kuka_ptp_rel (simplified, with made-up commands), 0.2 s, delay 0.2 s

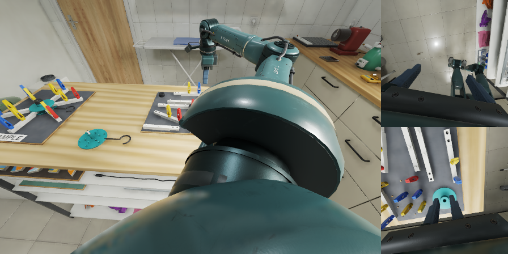R joints 84 98 -78 70 -92 95 -52, 283 -701 128, 1 -2 -100, 41 -91 2, 24. L joints 126 85 -110 135 -77 99 -129, 292 319 165, 0 0 -100, 0 -100 0, 110. Torso joints 406. Base. Head -65 45. Camera 64 -74 456, 30 -64 -70, -90 -43 0

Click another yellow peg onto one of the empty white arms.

R: PTP_REL {A1 -0.63, A2 7.45, A3 -1.19, A4 10.19, A5 0.81, A6 -1.76, A7 3.77}
L: PTP_REL {A1 0.02, A2 -0.04, A3 0.04, A4 0.01, A5 0.05, A6 0.03, A7 0.06}
